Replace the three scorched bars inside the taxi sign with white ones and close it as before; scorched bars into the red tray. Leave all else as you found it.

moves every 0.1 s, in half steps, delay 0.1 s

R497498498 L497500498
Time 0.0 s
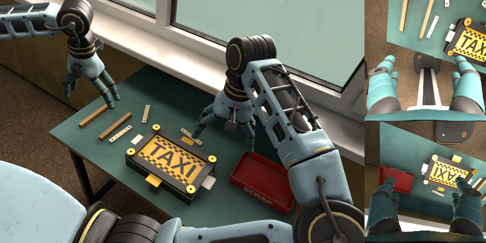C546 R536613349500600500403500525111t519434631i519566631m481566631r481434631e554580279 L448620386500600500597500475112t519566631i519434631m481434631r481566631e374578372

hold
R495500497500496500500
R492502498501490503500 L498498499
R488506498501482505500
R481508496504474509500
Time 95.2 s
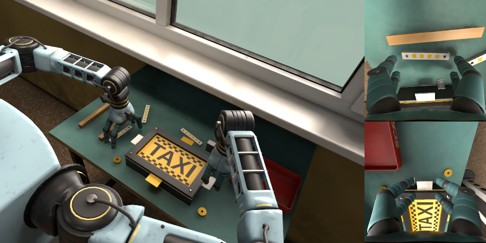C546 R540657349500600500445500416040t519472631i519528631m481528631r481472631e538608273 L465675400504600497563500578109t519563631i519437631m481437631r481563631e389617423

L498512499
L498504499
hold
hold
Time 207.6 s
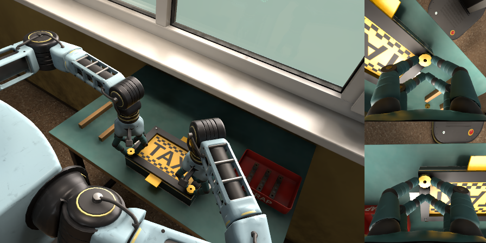C546 R525663345500600500423500564019t519482630i519517630m481505627r481495627e537611270 L475663377500600500400500498019t519517630i519482630m481495626r481506626e410607416

R501498494500550500500m500487493r500513493 L506496497500550500500
Rt500517494i501474488
R498496499
hold
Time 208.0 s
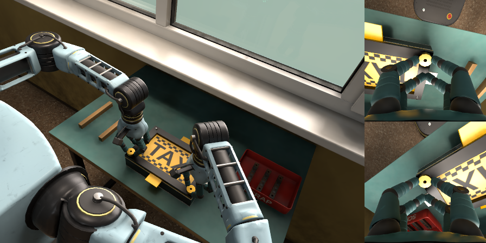C546 R526663344500600500457500590019t519482630i519517630m481505627r481495627e536610268 L477663376500600500408500540019t519517630i519482630m481495626r481506626e411607415

Rt500513495i500481492m500491495r500509495 Lt500485494i500523489m500512493r500488493
R497496501500498500500t500504499i500493498m500497499r500503499 L498496499498496499500t500495498i500508497m500504498r500496498
R497496501500494500500t500499500i500501500m500501500r500499500 L498494499498494499500t500501500i500499500m500499500r500501500
R497494501500490500500t500497500i500503500m500503500r500497500 L496494500500488500500t500503500i500497500m500497500r500503500
R496494502500478500500t500495500i500505500m500505500r500495500 L493492501500478500500t500504500i500495500m500495500r500505500
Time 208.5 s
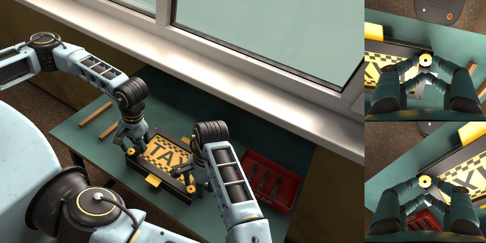C546 R526662344500600500456500590021t519481631i519518631m481507627r481493627e536610268 L477663376500600500408500539021t519519630i519482630m481494627r481507626e411607415

R492494507500440500500t500492500i500507500m500513502r500487502e506496510 L487496502500438500500t500506500i500493500m500487502r500512502
R484498512500398500500t500495500i500505500m500514503r500486503 L481498501500398500500i500495501m500485504r500513504
R480498514500368500500t500499500m500512503r500488503 L476500498500368500500t499502501m500487504r500512504
R478498510500356500500m500508502r500492502 L475498495500358500500
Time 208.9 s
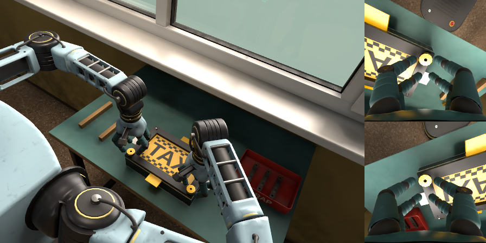C546 R525662345500600500430500571035t519473631i519525631m481517629r481483629e537610270 L476662377500600500400500507034t519525630i519475631m481484628r481517628e410607416

R476498505500354500500 L475498491500354500500m500495501r500505501
R475498500500354500500m500503501 L478498485500354500500
R475498495500354500500 L483500481500354500500
R475498491500354500500 L487500479500354500500
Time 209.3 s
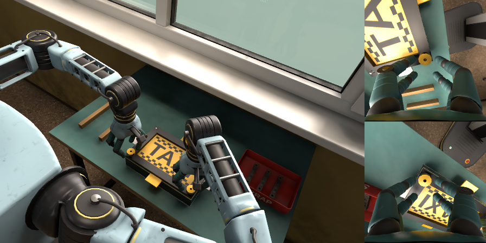C546 R521662347500600500400500491035t519475631i519526631m481524631r481476631e538611272 L472662375500600500430500428035t518525631i519474631m481475631r481524631e408607417

R477500487500354500500 L492500477500354500500
R482500483500356500500 L497498477500356500500
R487498479500356500500 L504498477500356500500
R491498476500354500500r500499500 L507498479500354500500
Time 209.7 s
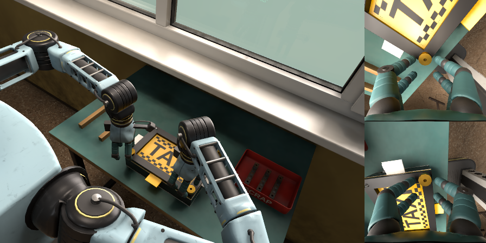C546 R518662345500600500444500417035t519475631i519526631m481525631r481475631e537611271 L471662372500600500511500401035t518525631i519474631m481475631r481525631e409607416

R495498476500354500500 L511500481500354500500
R501498478500354500500 L513500485501354498500
R506498478500354500500 L518500489501354498500
R511498481500354500500 L520498493501354498500
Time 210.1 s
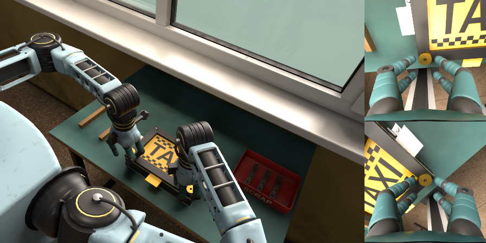C546 R517662341500600500529500404035t519475631i519526631m481525631r481475631e536610267 L473662368500600500584500446035t518525631i519474631m481475631r481525631e412607414

R514500483500354500500 L522498498500356500500
R519500488500356500500 L520498502500356500500
R520498493498354499500 L518498508500354500500
R520498497498354499500 L515498513501354498500
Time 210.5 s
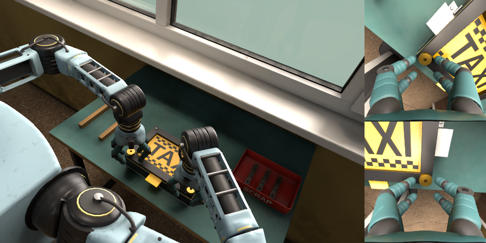C546 R520662338500600500592500462035t519475631i519526631m481525631r481474631e534608263 L477662368500600500595500531035t518525631i519474631m481475631r481525631e415607412

R520498502500354500500 L512500519501354498500
R519498506499354502500 L510500519501356498500
R518500513500354500500 L504500521500356500500
R513502517500354500500 L499502522500356500500
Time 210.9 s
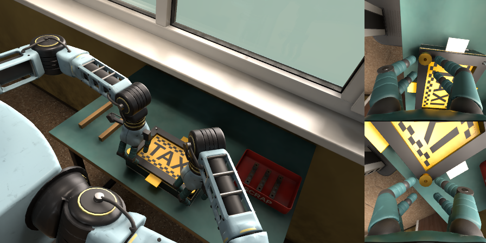C546 R524662338500600500588500547035t519475631i519526631m481525631r481474631e534608262 L480662370500600500536500593035t518525631i519474631m481475631r481525631e416607412

R510502519500354500500e511504520 L494502522500354500500
R505502519500362500500e512502523 L491502520501362498500
R501500514500404500500 L490502513501404498500
L493500505500450500500
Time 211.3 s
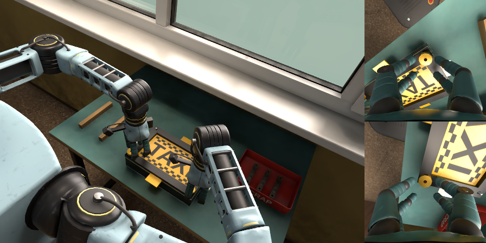C546 R526662341500600500520500598035t519475631i519526631m481525631r481474631e535609265 L480662374500600500452500588035t518525631i519474631m481475631r481525631e414607413

hold
hold
R498498499501500498500
L497500501
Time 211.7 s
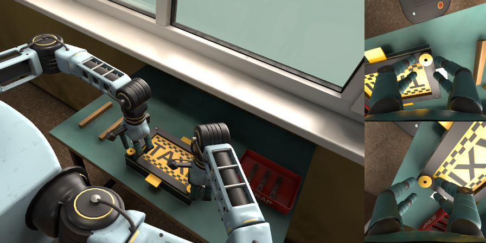C546 R526662342500600500499500600035t519475631i519526631m481525631r481474631e536609266 L479663375500600500434500575035t518525631i519474631m481475631r481525631e413608414

hold
hold
hold
R498498499500502500500t500504500i500495500m500495500r500504500 L498498499499502497500t500494500i500506500m500504501r500496501
R498498499500504500500 L498498499499506497500
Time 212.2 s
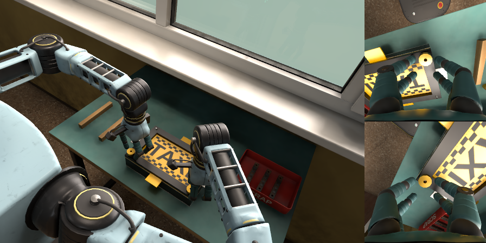C546 R526662342500600500499500600034t519475631i519526631m481525631r481474631e536609266 L479663375500600500434500575034t518525631i519474631m481475631r481525631e413608414

R499498497500510500500t500504500i500495500m500495500r500504500 L498498499500512500500t500494500i500506500m500505500r500495500
R498500496500522500500t500504500i500495500m500495500r500504500 L499500495500522500500t500495500i500506500m500506500r500494500
R495500488500562500500t500504500i500495500m500495500r500504500 L501500489500560500500t500495498i500507498m500507498r500493498
R492498482500602500500t500504500m500497500r500504500 L505500482500602500500t500483493i500524489m500524489r500476489
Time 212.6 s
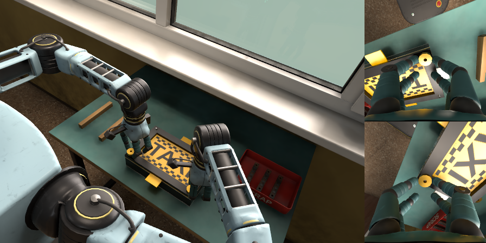C546 R526662342500600500508500600023t519480631i519520631m481519631r481479631e535609266 L479663375500600500442500581022t518519632i519481632m481481631r481519631e413608414

R489498480500632500500t500506498i500490497m500490497r500509498 L503498479500632500500t500473486i500538477m500536478r500464478
R484498479500642500500t500520491i500468484m500470484r500529486 L500498475500642500500t500475487i500536478m500529482r500471482
R481498485498646499500t500530482i500455467m500459469r500541471 L495498476501646498500t500478490i500532482m500517490r500483490
R477498487498646499500t500527486i500459473m500471479r500529480 L491498476501646498500t500480491i500530484m500515492r500485492
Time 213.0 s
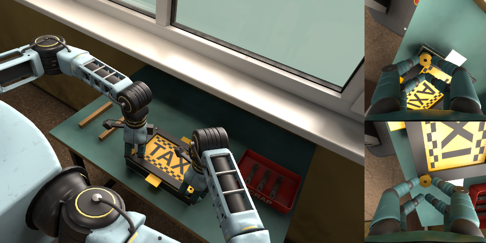C546 R525663338500600500576500566019t519483630i519518631m481504626r481494627e534608263 L480663371500600500515500599018t518517630i519483631m481495626r481505626e415608412

R474498492500646500500t500522489i500464478m500480486r500521486 L485498478501646498500t500481491i500529485m500514492r500486492
R474498497501646498500t500520491i500467481m500483489r500518489 L480498482500646500500t500482492i500528486m500513493r500487493
R476498502501646498500t500518492i500469483m500484491r500516491 L477498487500646500500i500527486m500512493r500488493
R475498507500646500500t499517492i500470484m500485491r500515491 L475498491500646500500t500483493i500526487
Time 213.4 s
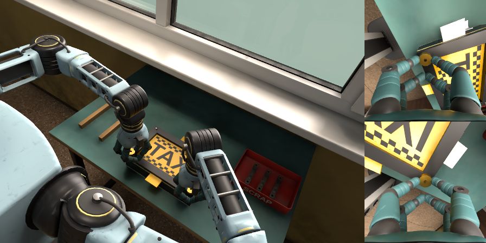C546 R521663337500600500598500483018t519483630i519518631m481504626r481494626e534608262 L478663368500600500586500551019t518518630i519482631m481494626r481505626e415607412

R477498512500646500500t499517493i500471485m500486492r500514492 L474498497500644500500
R481498517500646500500 L474498501500644500500
R485496519501646498500t500517493e513504526 L475498507501646498500
R488496521501646498500 L478498510501646498500
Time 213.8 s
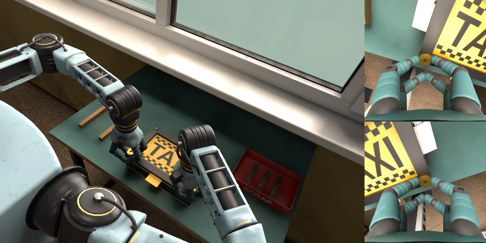C546 R518663340500600499549499413019t518483630i519518631m481504626r481493627e535609265 L474663368500600500594500466019t518517630i519482631m481494626r481505626e413607414

R494498522501646498500 L480496514501646498500
R500498521500646500500 L486496517500646500500
R504498521500646500500 L491498520500646500500
R508496518501646498500 L494498522500646500500
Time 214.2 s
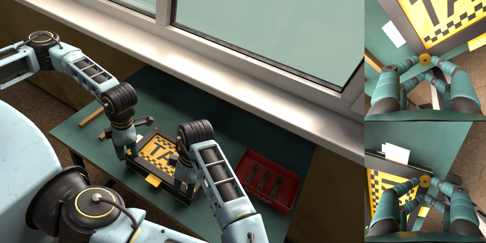C546 R518663344500600499463499407019t518483630i519518631m481504626r481493627e537610270 L471663371500600500532500405019t518517630i519482631m481494626r481505626e410607416

R513496514501646498500 L500496521501646498500
R516496512501646498500 L504496521501646498500
R518498505501646498500 L510496519501646498500
R520496502499646497500 L514498515500646500500
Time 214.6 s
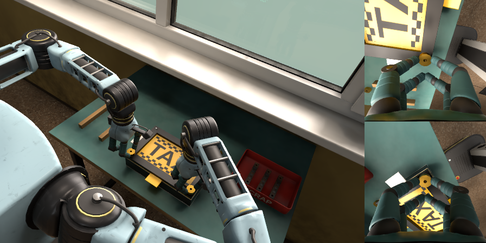C546 R520663346500600500405500470019t518482630i519518631m481504626r481493627e537611272 L472663375500600500447500415019t518517630i519482631m481494626r481505626e408607417

R520496497498646499500e501492498 L516496512500646500500
R518496492500646500500 L519496506500646500500
R517496487501646498500 L520496502501646498500
R513496485501638498500 L520496497501638498500
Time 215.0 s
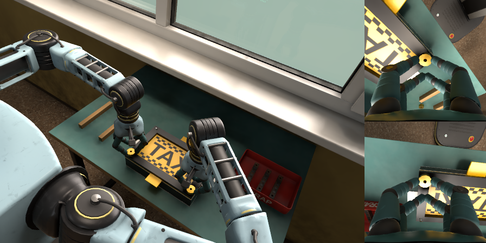C546 R524663346500600500416500555019t518482630i519517631m481504626r481493627e537610271 L475663377500600500401500487019t518517630i519482631m481494626r481505626e409607416

R507496488500598500500 L514496496501596498500
R502496492500550500500 L506496497500550500500
hold
hold
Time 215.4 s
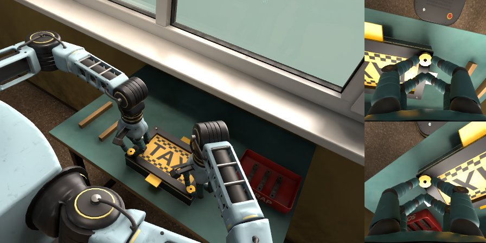C546 R526663344500600500456500590019t518482630i519517631m481504626r481493627e536610268 L477663376500600500408500540019t518518630i519482631m481494626r481505626e411607415

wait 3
Ri499471485
Ri499471485
Ri499471485
Ri499471485
Ri499471485
Ri498471485
Ri498471485
R498494499t500509497i499485494m500493496r500507496 L498496499498498499500t500491497i500514494m500506497r500494497
R498494499500498500500t500499500i500499500m500501500r500501500 L498496499498496499500t500499500i500499500m500501500r500501500
R498492499500492500500t500498500i500502500m500502500r500498500 L497494498500492500500t500502500i500498500m500498500r500502500
R497492501500486500500t500496500i500504500m500504500r500496500 L496494500500486500500t500504500i500496500m500496500r500504500
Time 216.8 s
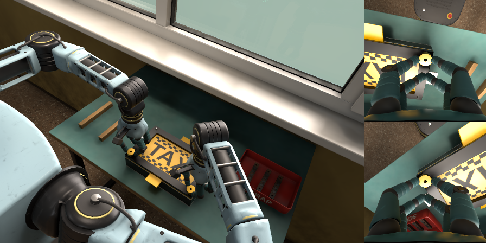C546 R526662344500600500456500590021t518481630i519519631m481505626r481493627e536610268 L477663376500600500408500540021t518519631i519482631m481494626r481506626e411607415

R493494505500460500500t500493500i500506499m500512502r500489501 L491494500500460500500t500506500i500493500m500489502r500510502
R488498509500418500500t500495501i500506500m500515504r500487503 L483496502500416500500t500507500i500495500m500487503r500513503
R483498513500380500500i500504500m500514504r500488504 L477498501500380500500t500503500m500487504r500513504
R479498513500362500500i500501500m500509502r500492502 L475500500500362500500m500491503r500509503
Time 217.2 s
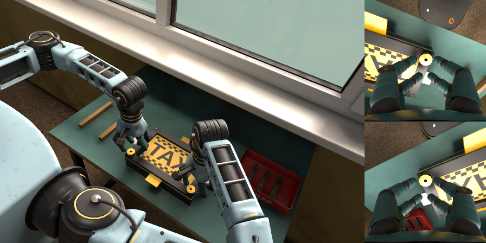C546 R525662345500600500437500577033t518475630i519524631m481515628r481484628e537610269 L476662376500600500402500518033t518525631i519476631m481485628r481515628e410606416

R476498509500356500500m500506501r500495501 L476500493500356500500m500494502r500506502
R473498503500354500500r500497501 L477500487498354499500
R474498497500354500500 L482498483498354499500m500498500
R476498493500354500500 L486498480498354499500
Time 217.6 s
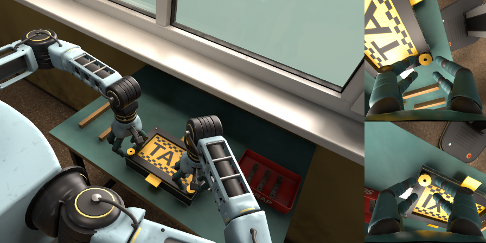C546 R522662346500600500400500503034t518475631i519526631m481524631r481476631e537611272 L473662376500600500422501437035t518526631i519475631m481476631r481524631e408606417

R479498488500354500500r500499500e499494493 L489498480499354502500m500499500r500501500
R481500485500354500500e498490487 L492500477499354502500
R484498479500356500500 L499500477500354500500
R487498479500356500500 L504500477500356500500
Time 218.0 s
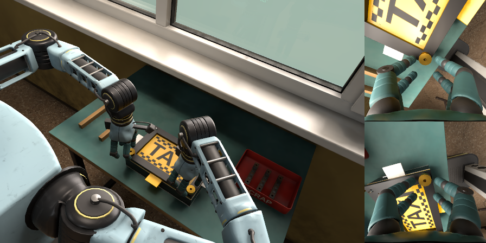C546 R518662345500600500435500424034t518475631i519525631m481525631r481475631e537610271 L471662372500600500500500400035t518526631i519475631m481475631r481525631e409607417

R492498477500354500500 L509498480500354500500
R499498477499354502500 L513498482500354500500
R504498477499354502500 L517498487500354500500
R507498479500354500500 L519498490500354500500
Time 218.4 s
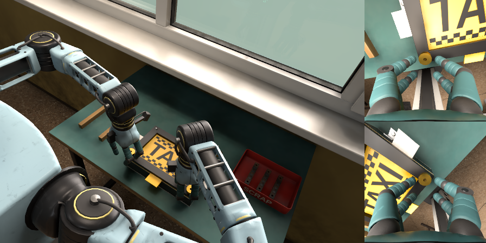C546 R517662341500600500518500402034t518475631i519525631m481525631r481474631e536609267 L473662368500600500577500437035t518526631i519475631m481475631r481525631e412607415

R513500482500354500500 L519500495500356500500
R517500487500354500500 L520500502501356498500
R519498490500354500500 L519500506501354498500
R519498495500354500500 L517498510500354500500
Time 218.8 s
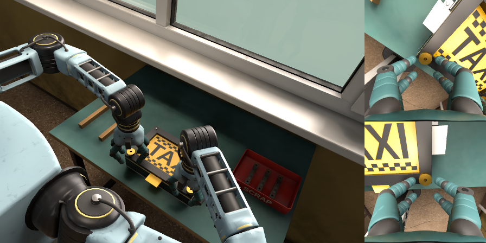C546 R519662338500600500588500452034t518475631i519525631m481525631r481474631e534608263 L476662367500600500598500519035t518526631i519475631m481475631r481525631e415607413

R521498500500354500500 L514498515500354500500
R520498505499354502500 L511498518500356500500
R519500511499356502500 L506500522500354500500
R515500513500354500500 L502502522500354500500
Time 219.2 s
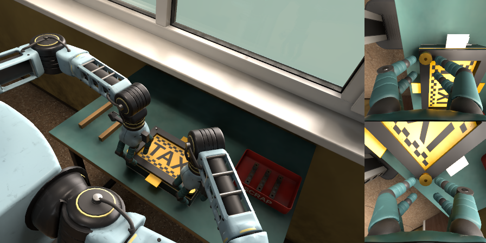C546 R523662337500600500593500537034t518475631i519525631m481525631r481474631e534608262 L480662370500600500547500588035t518526631i519475631m481475631r481525631e416607412

R512502516500354500500 L496502523501354498500
R507502520500354500500 L493502521501356498500
R504502518500382500500 L490502517500382500500
R500500512500428500500 L492500509498428499500
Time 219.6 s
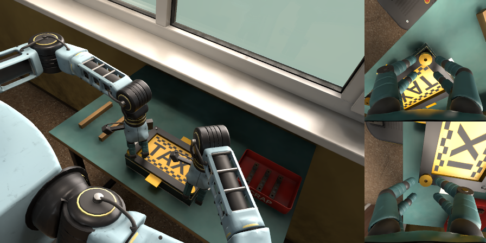C546 R526662340500600499530501596034t518475631i519525631m481525631r481474631e535609265 L480662374500600500461500592035t518526631i519475631m481475631r481525631e414607413

hold
hold
hold
hold
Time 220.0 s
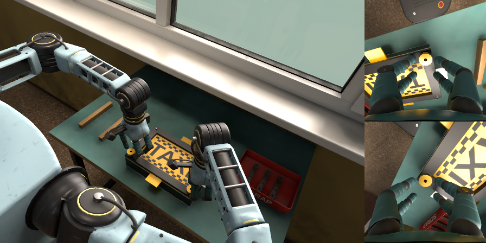C546 R526662342500600499498501600034t518475631i519525631m481525631r481474631e536610266 L479663375501600500434501575035t518526631i519475631m481475631r481525631e413607414

hold
hold
R497500501
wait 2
R497500498500502500500t500505500i500495500m500496500r500505500 L498500499502502501500t500495500i500504500m500505500r500495500
R497500498503504499500 L498500499502504501500
R497498498503510499500t500505500i500495500m500496500r500505500 L498500499502510501500t500495500i500504500m500505500r500495500
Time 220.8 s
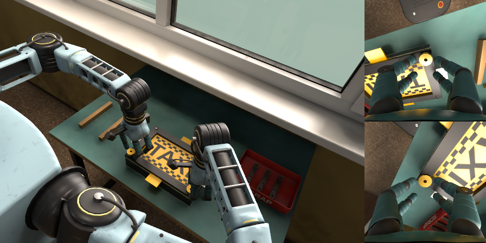C546 R526663342500600499499501600030t518477631i519523631m481523631r481476631e536610266 L479663375500600500435500576030t518523631i519477631m481477631r481523631e413607414

R498498496500522500500t500504500i500495500m500496500r500505500 L499498497500522500500t500495500i500504500m500504500r500495500
R494498490500562500500t500501500i500499500m500499500r500501500 L502498492500562500500t500497499i500505499m500505499r500495499
R493498484500602500500t500510497i500485495m500486496r500515495 L504498484500602500500t500485494i500522491m500522490r500477490
R489498480500632500500t500521491i500469485m500471486r500530485 L503500479500632500500t500478489i500533482m500533482r500467482
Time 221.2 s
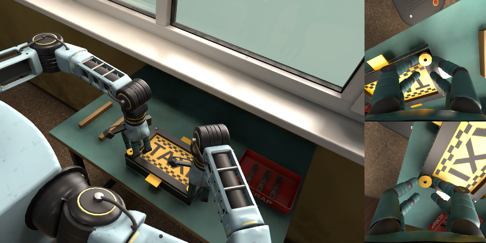C546 R526663341500600500522500598023t518480631i519520631m481520631r481481631e535610265 L480663374500600500454500589022t518519631i519481631m481483630r481517630e414607414

R486498480500642500500t500526486i500462477m500465479r500536478 L499498477500642500500i500532483m500527485r500473485
R482498483500646500500t500521490i500468483m500481489r500519489 L495498476500644500500t500479491i500531484m500518490r500483490
R477498487500646500500t500517494i500473488m500488495r500511495 L491498476500646500500t500481493i500529486m500516492r500485492
R475498491500646500500t501513496i500478491m500493498r500506498 L484498479500646500500t500482494i500528487m500514493r500486493
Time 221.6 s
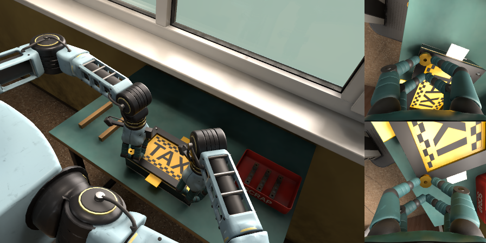C546 R524663338500600500588500547018t518483630i519518631m481506626r481496626e534608262 L480663371500600500536500593019t519517630i519482630m481495626r481505626e415607412

R474498497500646500500t501511497i500481493m500496499r500503499 L480498482500646500500t500483494i500526488m500513493r500487493
R474498501500646500500t500508498i500485495m500499500r500500501 L477498487500646500500t500485495i500523490m500510495r500490495
R475498507500646500500t500507498i500488496m500502501r500497501 L475498491500646500500t500489496i500518493m500505498r500494498
R478498510500646500500t500505499i500491498m500504502r500496502 L474498497500644500500t500491497i500515495m500502499r500498499
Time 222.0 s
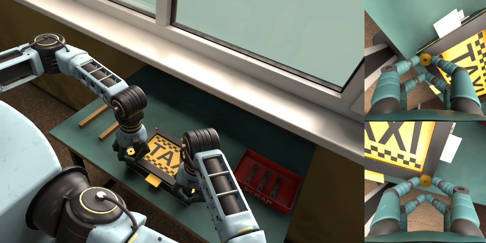C546 R520663338500600500592500461020t519483631i519519631m481507627r481494627e534608262 L477663368500600500595500530019t519518630i519482630m481495627r481506627e415607412

R480498514500646500500t500504499i500493498m500506502r500495502 L474498501500644500500t500493498i500512496m500499500r500501500
R485498519500646500500t500503499i500494498m500506502r500495502 L475498507500646500500t500495499i500509497m500497501r500503501
R490498522500646500500i500495498m500505501r500495501e513508530 L478498510500646500500t500496499i500508498m500496502r500504502
R494498522500646500500i500496499m500504501r500496501e510506531 L482498515500646500500i500507498
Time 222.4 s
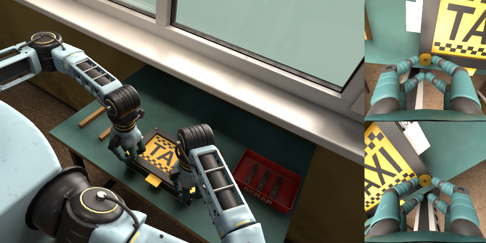C546 R517663341500600500528500404021t519482631i519519631m481513630r481488629e535610266 L473663368500600500584500445021t519518631i519481631m481492627r481508628e412606414

R499498522500646500500t500503499r500497501 L486498517500646500500m500497501
R505498519500646500500 L491500520500646500500t500496499i500507498r500502501
R511498518500646500500t500504499i500495499r500499500 L494500522502646501500t500497499i500506498m500498500r500502500
R517500514498646499500t500506498i500493498m500498499r500502499 L502500522502646501500
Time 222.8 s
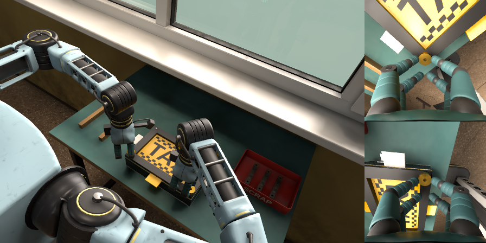C546 R517662345500600500444500417021t518481631i519519631m481516630r481485630e537612270 L471663372500600500511500401021t519518631i519481631m481489629r481511629e409606416

R520500509498646499500m500497499r500503499 L504498521502646501500
R520500505501646498500i500493498m500497499r500503499 L510498519500646500500t499494498i500510497m500503499r500497499
R520498502501646498500t501507498i500492497m500496499r500504499 L512498516500646500500t499491497i501515495m500508497r500492497
R518498496501646498500 L516498512500646500500t499489496i501517493m500510496r500490496
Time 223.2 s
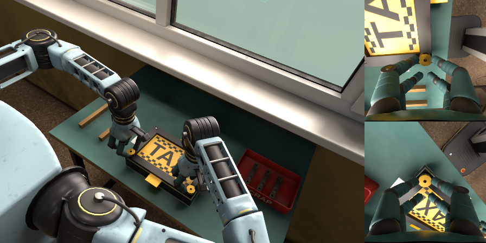C546 R521663346500600500400500491021t518481631i519518631m481513629r481488629e537613272 L472663375500600500430500429021t519518631i519481631m481489628r481511629e408606417

R518498492500646500500m500499500r500501500 L518498508500646500500t500490497i501516494m500507498r500493497
R515498486500648500500t500506498i500493498m500501500r500499500 L519498504500646500500t500492497i501513495m500502499r500498499
R513498485500638500500t500505499i500495499m500503501r500497501 L517500503500638500500t499493498i501510497m500499500r500501500
R508498491500598500500t500504499m500504501r500496501 L513500501500596500500t499495499i501508498m500497501r500503501
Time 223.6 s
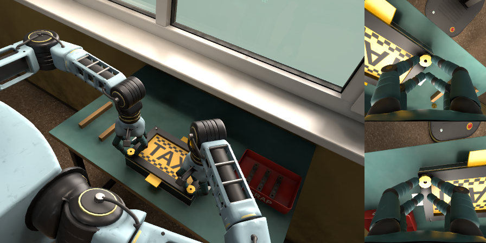C546 R525663345500600500430500572020t518482631i519519631m481512629r481489629e537612270 L476663376500600500400500509020t519518631i519482630m481493627r481507627e410606416

Ri500496499 L507500499500550500500i501507498m500497502
Rt500503500m500503501r500497501 Li501508497r500502501
Lt500495499i501506498m500497501r500503501
Rt500505499i500494499m500499500r500501500 Li501506498
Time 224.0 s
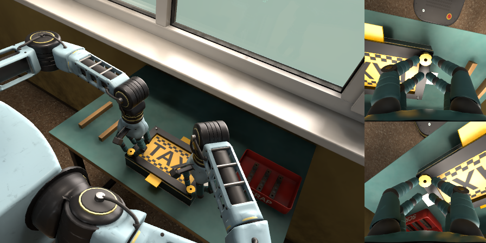C546 R526662344500600500456500590021t518481632i519519631m481515630r481485630e536612268 L477663376500600500408500540021t519519631i519482630m481490629r481509628e411607415

Rt500504499i500496499m500499500r500501500 Lt500497499i501504499
Rt500501500i500499500 Lt500499500i500501500m500501500r500499500
Rt500499500i500501500m500502500r500498500 Lt500501500i500499500m500501500r500499500
Rt500497500i500504500m500504500r500496500 Lt500503500i500497500m500498500r500502500
Rt500495500i500506500m500506500r500494500 Lt500505500i500495500m500495500r500505500
Rt501490499i500509500m500510501r500489501 Lt500509499i500490500m500486501r500514501
Rt501493499i500506500m500509501r500490501 Lt500506500i500493500m500486502r500514502
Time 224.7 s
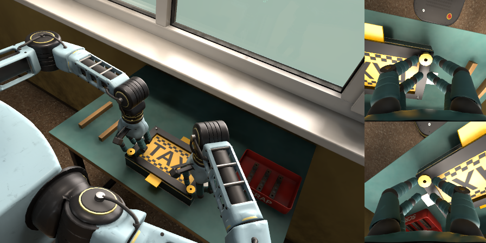C546 R526663344500600500456500590028t518478632i519522632m481518630r481483630e536612268 L478663376500600500408500540027t519523631i519479631m481488629r481512629e411607415

Rt500497499 L496498500m500489502r500511502
Rm500504500r500496500 Lm500493501r500507501
Rt500501500
R498496499 L497496501
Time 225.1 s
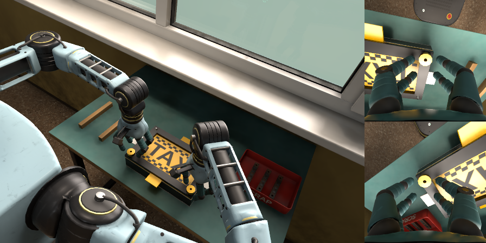C546 R526663344500600500456500590040t518471631i519528632m481527631r481473631e536612268 L477663376500600500408500540040t519529631i519472631m481474631r481526631e411607415

R499478502498498499500 L498478503500494500500
R502462508500490500500 L497460510501482498500
R508462526500466500500 L491462527501450498500
R518476545500440500500e514508547 L488476546500418500500
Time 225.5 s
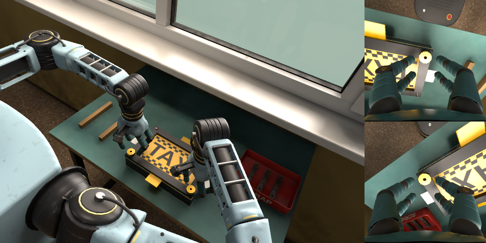C546 R526660344500600500454500589039t519472631i519528632m481528631r481472631e537611269 L477660377500600500407500537040t519529631i519472631m481472631r481528631e411605415

R528490569500410500500 L483492562500392500500
R535496584501392498500 L482498572500376500500
R538500591501380498500 L480500576500368500500
R537500592501376498500 L480500576500366500500
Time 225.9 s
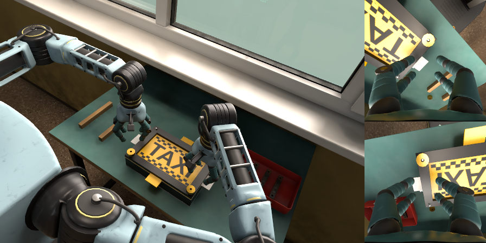C546 R531657355499600500419499559039t519472631i519528632m481528631r481472631e539614280 L475657387500600500402500479040t519529631i519472631m481472631r481528631e405604418

R539500593501376498500 L480500576500364500500
R539500593501376498500 L480500576502364501500
R539500593503376499500 L480498576502364501500
R538500591504378498500 L480498576502366501500
